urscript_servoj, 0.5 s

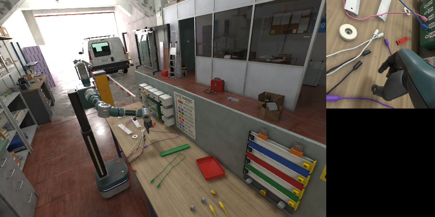R joints 42 86 -59 73 -62 71 84, 400 -540 962, -3 -22 -98, 29 93 -21, 17, tips 15 24 125, 15 69 126, 7 44 74, -9 40 65, -21 39 60. Torso joints 797. Base. Camera 2 -1700 1763, 40 81 -44, 86 -49 -11
servoj([0.7365, 1.4981, -1.0370, 1.2790, -1.0860, 1.2400, 1.4692])
rq_move(209)
set_thumb([0.015, 0.024, 0.125])
set_index([0.015, 0.069, 0.126])
set_middle([0.007, 0.044, 0.074])
set_ring([-0.009, 0.040, 0.065])
set_little([-0.021, 0.039, 0.060])
set_torso([0.797])
set_base([0.000, 0.000, 0.0000])

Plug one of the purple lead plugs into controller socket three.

servoj([0.8491, 1.2830, -1.1149, 1.1268, -0.9812, 1.2762, 1.9271])
rq_move(210)
set_middle([0.006, 0.044, 0.075])
set_little([-0.021, 0.039, 0.059])
set_torso([0.798])
set_base([0.000, 0.000, -0.0004])
